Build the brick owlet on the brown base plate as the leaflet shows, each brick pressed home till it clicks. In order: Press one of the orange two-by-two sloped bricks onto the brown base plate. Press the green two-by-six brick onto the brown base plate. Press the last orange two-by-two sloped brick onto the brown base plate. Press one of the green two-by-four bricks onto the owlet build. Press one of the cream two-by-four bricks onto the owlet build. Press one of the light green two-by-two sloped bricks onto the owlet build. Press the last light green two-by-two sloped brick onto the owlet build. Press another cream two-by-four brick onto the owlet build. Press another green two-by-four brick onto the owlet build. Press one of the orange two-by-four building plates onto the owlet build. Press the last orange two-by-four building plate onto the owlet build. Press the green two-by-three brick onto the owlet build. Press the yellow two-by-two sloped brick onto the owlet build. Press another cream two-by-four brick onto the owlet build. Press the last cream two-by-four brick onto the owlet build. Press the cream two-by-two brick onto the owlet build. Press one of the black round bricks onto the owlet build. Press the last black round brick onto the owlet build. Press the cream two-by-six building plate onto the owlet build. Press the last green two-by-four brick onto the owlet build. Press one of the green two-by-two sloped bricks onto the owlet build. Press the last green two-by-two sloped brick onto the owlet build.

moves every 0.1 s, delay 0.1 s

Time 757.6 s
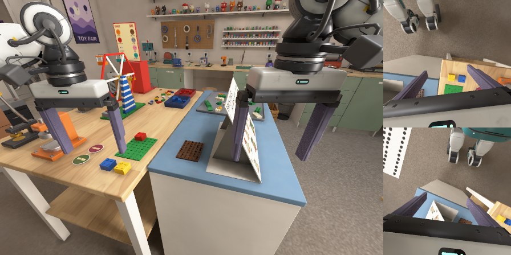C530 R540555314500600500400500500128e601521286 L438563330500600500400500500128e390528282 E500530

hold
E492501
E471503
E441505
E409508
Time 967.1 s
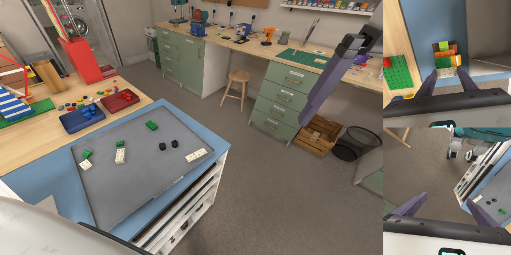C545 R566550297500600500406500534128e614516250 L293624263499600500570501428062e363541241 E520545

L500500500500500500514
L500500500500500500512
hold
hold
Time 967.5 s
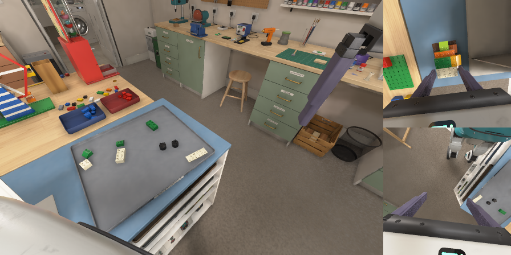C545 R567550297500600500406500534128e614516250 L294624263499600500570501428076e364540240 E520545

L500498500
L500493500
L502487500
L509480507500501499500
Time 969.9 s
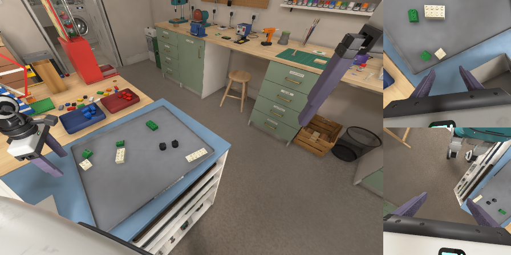C545 R567550297500600500406500534128e614516250 L383626328500600500536500407077e365531258 E520545

L550506523500505500500
L550506524500506500500
L549506524500506500500
L546507522500505499500
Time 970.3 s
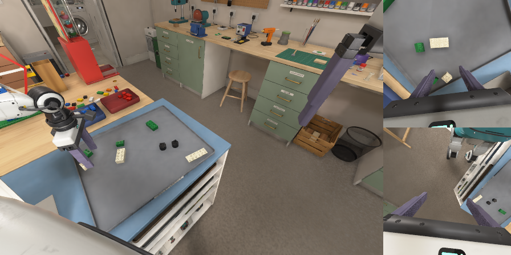C545 R567550297500600500406500534128e614516250 L405629338500600500528500404077e368538274 E520545

L542507520501505499500
L532508515501504500500
L522508510500503500500
L511506505
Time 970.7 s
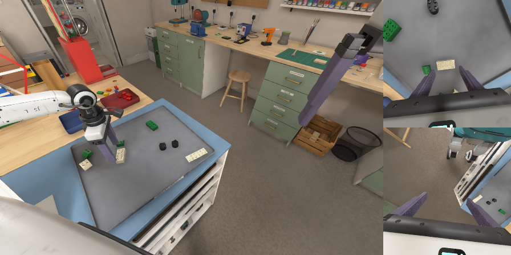C545 R567550297500600500406500534128e614516250 L420632345500600500522500402077e375545288 E520545

L503504502
hold
hold
L500500500
hold
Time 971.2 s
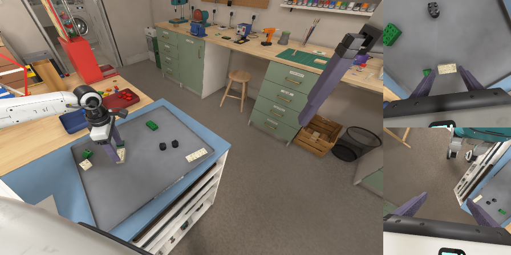C545 R567550297500600500406500534128e614516250 L423634347500600500521500402077e377547290 E520545

hold
L500505500
L499511499
L499514499
L500514500
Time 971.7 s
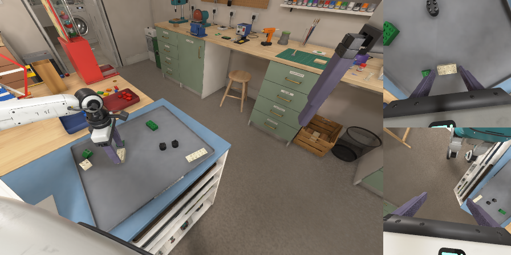C545 R567550297500600500406500534128e614516250 L422637346500600500521500402077e377548290 E520545

L501510500
L501506501
hold
L499501500
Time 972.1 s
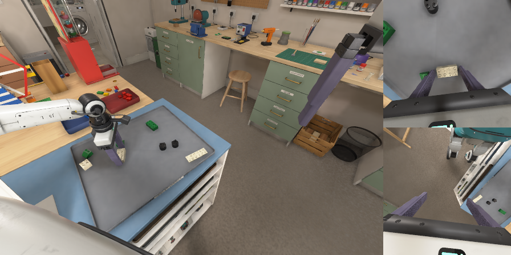C545 R567550297500600500406500534128e614516250 L423641346500600500520500402077e378549291 E520545

L499500500500500500460
L500500500500500500460
L500500500500500500460
L500500500500500500460
L500500500500500500490
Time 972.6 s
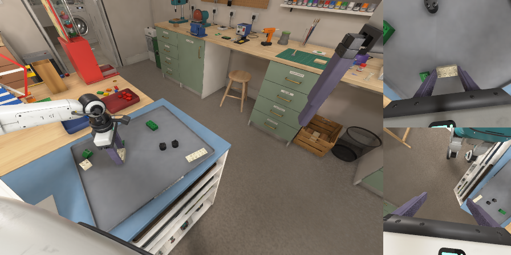C545 R567550297500600500406500534128e614516250 L423641347500600500520500402065e378549291 E520545

L500500500500500500490
L500500500500500500490
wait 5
L500493500
L499485499
L493476497
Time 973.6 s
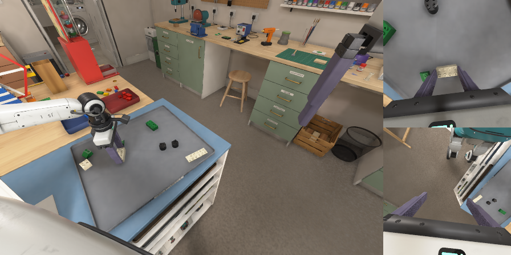C545 R567550297500600500406500534128e614516250 L423640346500600500520500402062e378549291 E520545

L484471493500498500500
L469476487500496500500
L457485481500495500500
L451492478499494500500
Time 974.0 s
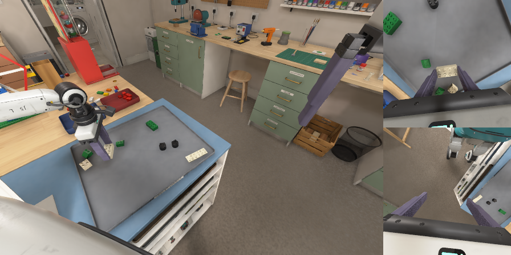C545 R567550297500600500406500534128e614516250 L415629343500600500523500403062e373543284 E520545

L450494478499493500500
L450495478500493500500e488485464
L450494479500494500500
L450494479499494501500
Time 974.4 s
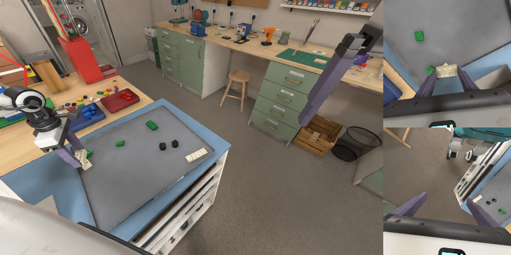C545 R567550297500600500406500534128e614516250 L393626334500600500533500406062e366535267 E520545

L450495478499493501500
L451494478500494500500
L450494478500494500500
L451493476500493501500
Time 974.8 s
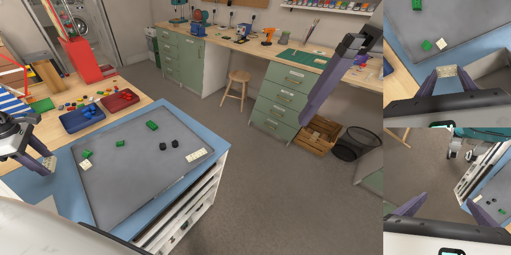C545 R567550297500600500406500534128e614516250 L368623323500600500543500410062e364529254 E520545

L454493472500493501500e500495476
L456493469500494501500
L458493466500494500500
L458492465499494500500
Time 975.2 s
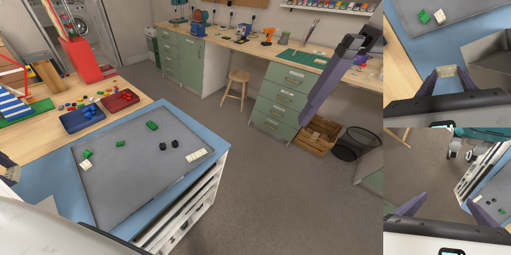C545 R567550297500600500406500534128e614516250 L348620310500600500551500414062e365526243 E520545

L458492465499494500500
L458493465500494501500e502501483
L459493466500493501500e502504484
L459494466500493501500
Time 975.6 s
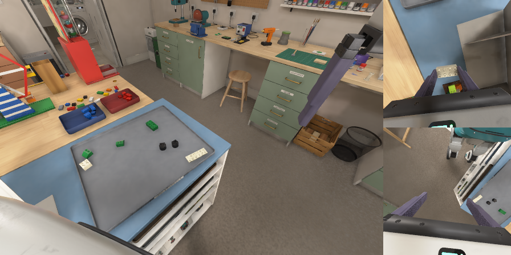C545 R567550297500600500406500534128e614516250 L330616295500600500559500420062e366524234 E520545

L459496465500494500500
L460498468500494500500
L464499470499495501500
L473503478499496501500
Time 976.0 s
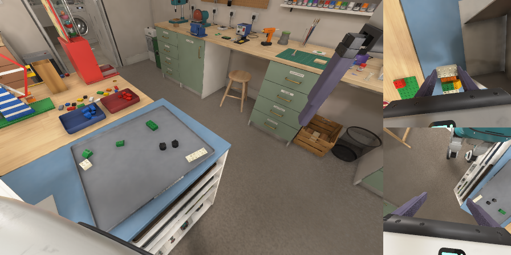C545 R567550297500600500406500534128e614516250 L312615280501600500567500426062e366526232 E520545

L482506485500497501500
L490505492
L496503497
hold
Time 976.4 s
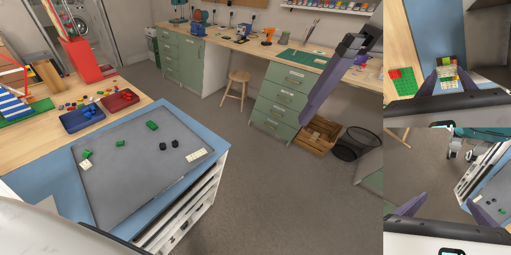C545 R567550297500600500406500534128e614516250 L305616274500600500569500428062e365529233 E520545

hold
hold
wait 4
L500504500
L499507501
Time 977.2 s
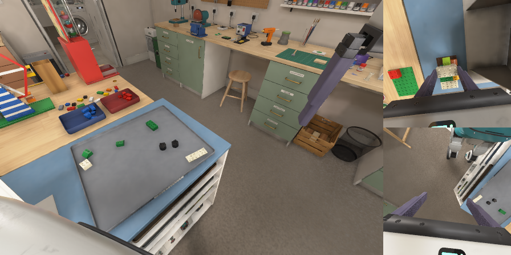C545 R567550297500600500406500534128e614516250 L305617274500600500569500428062e365529233 E520545

L499511501
L500513500
L500510499
L499506499
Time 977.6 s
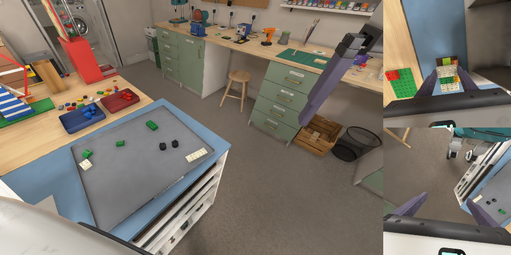C545 R567550297500600500406500534128e614516250 L305621274500600500569500428062e365531234 E520545

L499504499
L499504499
L500504500
L500505500
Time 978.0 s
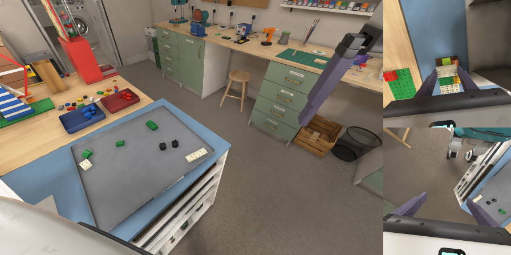C545 R567550297500600500406500534128e614516250 L305623274500600500569500428062e365533235 E520545

L500507500
L500509500
hold
hold
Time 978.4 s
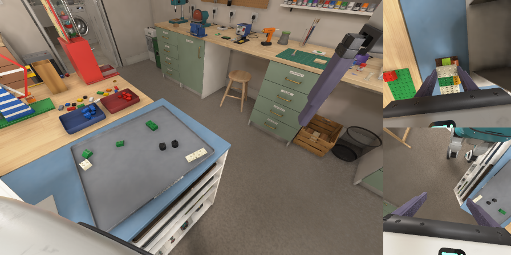C545 R567550297500600500406500534128e614516250 L304624274499600500569501428062e364533235 E520545

L500503500
L500500500500500500514
L500500500500500500512
hold
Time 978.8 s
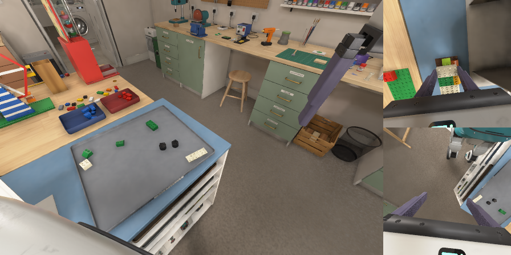C545 R567550297500600500406500534128e614516250 L305624274499600500569500428064e365533235 E520545

hold
L500499500
L500493500
L502486501500500499500
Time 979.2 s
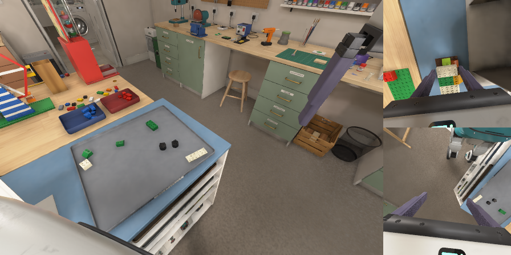C545 R567550297500600500406500534128e614516250 L305624274499600500569500428074e365533235 E520545

L510480506e502491493
L519478514
L531487522
L541499529
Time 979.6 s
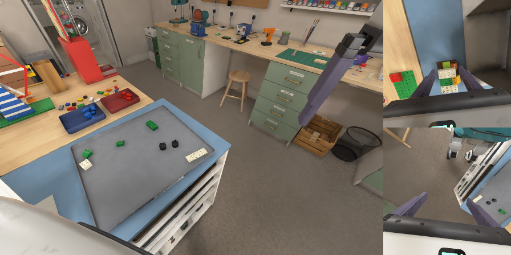C545 R567550297500600500406500534128e614516250 L309616277500600500569500428074e366528232 E520545

L545505532
L545507532500500500471e500495504
L545508532
L545509532
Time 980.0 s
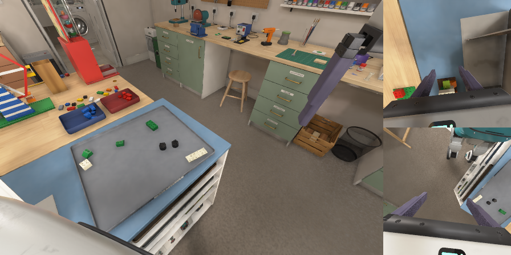C545 R567550297500600500406500534128e614516250 L330618292499600500569500428074e366523232 E520545

L544510532
L544511532
L544511532e496508522
L545510532
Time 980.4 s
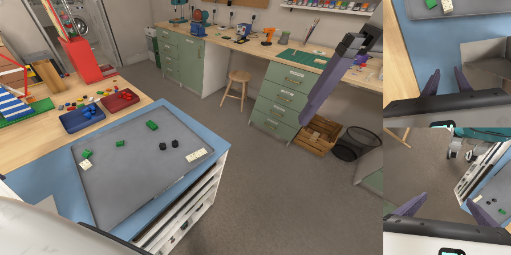C545 R567550297500600500406500534128e614516250 L350622306499600499569500428045e366522239 E520545

L545510531
L544510531
L544510532500499499500
L544510532500497499500
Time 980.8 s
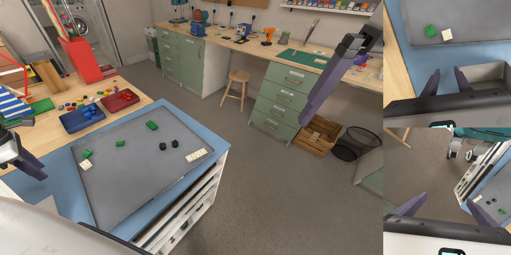C545 R567550297500600500406500534128e614516250 L367626318499600500569500428045e364527251 E520545

L542509529501493500500
L538509526501491500500
L529510520500492500500
L518510514500494500500
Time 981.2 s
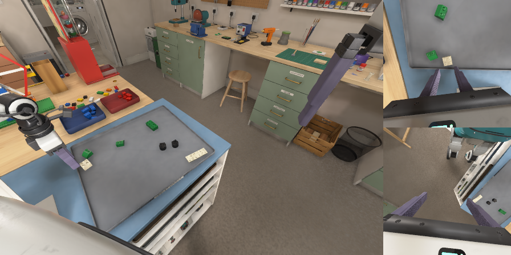C545 R567550297500600500406500534128e614516250 L387631333500600500577500436045e366533265 E520545

L509507507
L503504502501499500500
hold
L499500500
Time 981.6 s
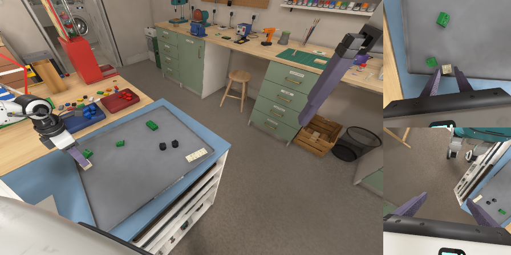C545 R567550297500600500406500534128e614516250 L391634335500600500579500439045e367536271 E520545

hold
hold
hold
L500505500
L500511501
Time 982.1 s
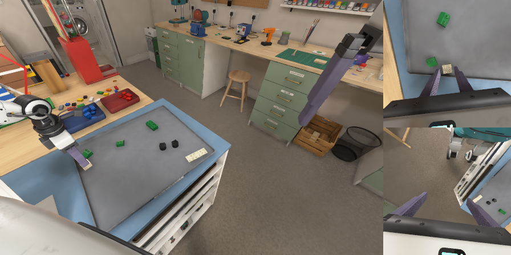C545 R567550297500600500406500534128e614516250 L390634335500600500579500439045e367536270 E520545

L500514501
L500514500
L500511500
L500506500
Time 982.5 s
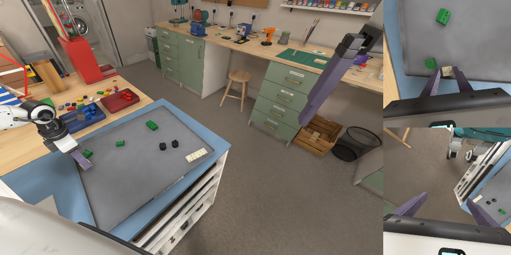C545 R567550297500600500406500534128e614516250 L390639335500600500579500439045e368537272 E520545

L500502500
hold
L500500500500500500460
L500500500500500500460
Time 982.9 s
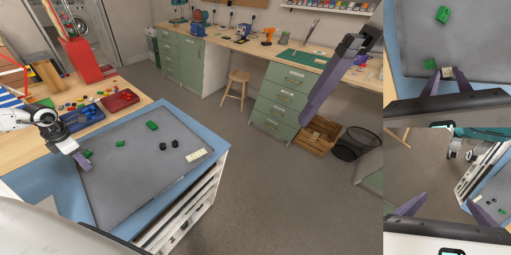C545 R567550297500600500406500534128e614516250 L390641335500600500579500439045e368538273 E520545

L500500500500500500460
L500500500500500500467
hold
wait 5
L500494500
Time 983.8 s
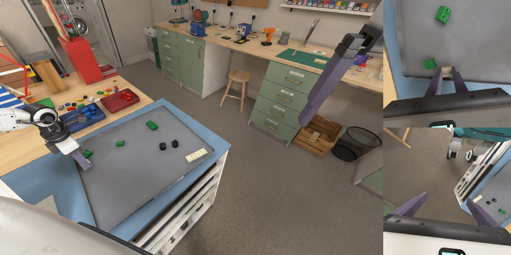C545 R567550297500600500406500534128e614516250 L390641335500600500579500439030e368538273 E520545

L499486500
L494476496
L486470491
L472475484500501499500e493487471
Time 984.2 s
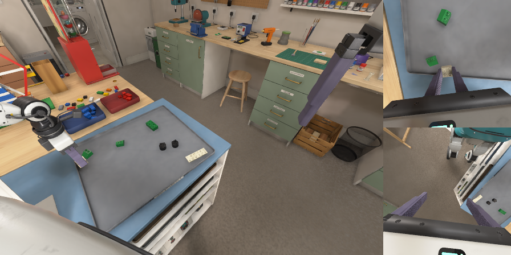C545 R567550297500600500406500534128e614516250 L388633334500600500579501439030e367536270 E520545

L460484477499502499500e494488468
L455491474499502500500e496486469
L453493473500502501500e498486472
L454492471500502500500e499489471
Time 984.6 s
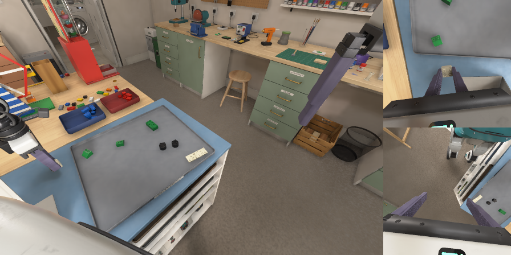C545 R567550297500600500406500534128e614516250 L371626324500600500578500437030e365530257 E520545

L456491469500502500500e500491471
L458490468499502501500
L460489466499502501500
L461489465500502500500
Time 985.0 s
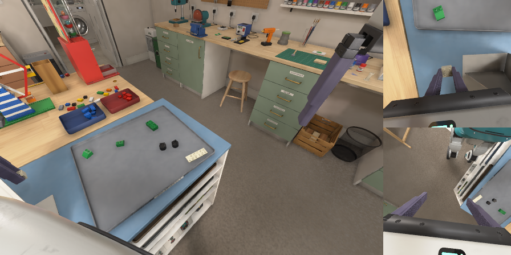C545 R567550297500600500406500534128e614516250 L352622311500600500576500435030e365525244 E520545

L460489465500502500500e504496474
L460489465499502500500e503501479
L460490464499502500500
L460492464500502501500
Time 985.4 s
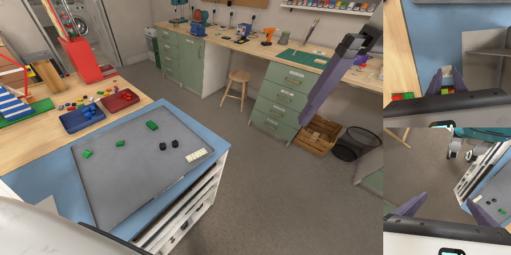C545 R567550297500600500406500534128e614516250 L336618297500600500574500432030e366523234 E520545

L460494464500502501500
L460496464499502500500
L460498465499502500500
L462499467500502501500
